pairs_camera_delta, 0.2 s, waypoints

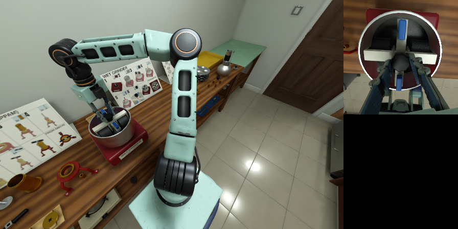R -311 3 555, 0 67 74, 42 -68 61, 38. Base. Camera 672, 0 -66 -75

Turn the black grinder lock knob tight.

position x=+2 y=+0 z=+0 rotation rx=+0.5 ry=+18.9 rz=+20.7 grip=-11 | base forward=+0 left=+0 turn_left=+0.0
